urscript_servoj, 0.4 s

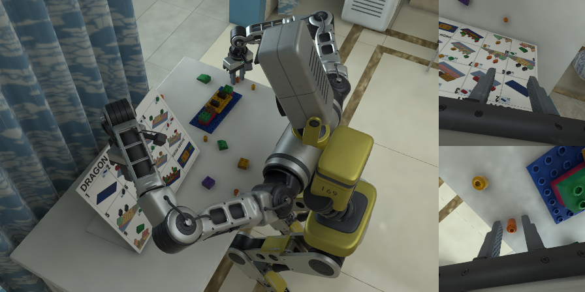R joints 101 65 -113 95 -87 77 -128, 445 -369 14, 0 0 -100, 40 92 0, 33. L joints 139 56 -110 92 117 -111 43, 400 320 301, -1 0 -100, -13 99 0, 53. Torso joints 234. Base. Camera -128 811 1274, 30 -54 -79, -88 -48 0
servoj([1.7642, 1.1431, -1.9706, 1.6621, -1.5100, 1.3417, -2.2327]) # right
rq_move(179) # right
servoj([2.4232, 0.9846, -1.9185, 1.5972, 2.0468, -1.9374, 0.7488]) # left
rq_move(132) # left
set_torso([0.234])
set_base([0.000, 0.000, 0.0000])

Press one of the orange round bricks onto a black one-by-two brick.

servoj([1.7685, 1.1445, -1.9680, 1.6640, -1.5083, 1.3479, -2.2325]) # right
rq_move(255) # right
set_base([0.000, 0.000, 0.0002])
